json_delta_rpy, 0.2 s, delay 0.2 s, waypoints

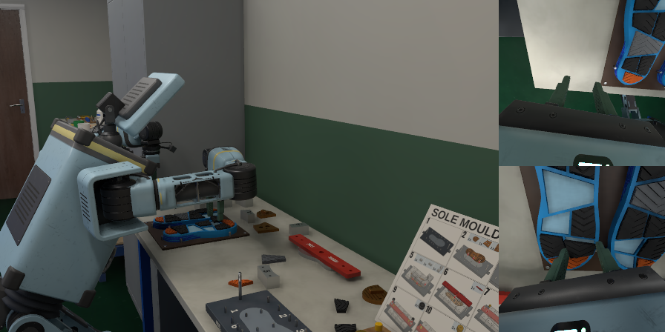R 477 -30 52, -1 1 -100, -11 99 1, 51. L 362 250 124, 0 0 -100, -28 -96 0, 44. Base. Camera -315 -1472 584, 53 82 -21, 84 -55 -1

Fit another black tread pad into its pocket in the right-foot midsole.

{"right": {"position": {"x": -0.5, "y": -0.9, "z": -5.8}, "grip": 0.42}, "left": {"position": {"x": 0.2, "y": -0.6, "z": -0.3}, "rotation": {"roll": -0.4, "pitch": 0.3, "yaw": 0.0}}, "base": {"forward": -0.1, "left": 0.0, "turn_left": 0.0}}
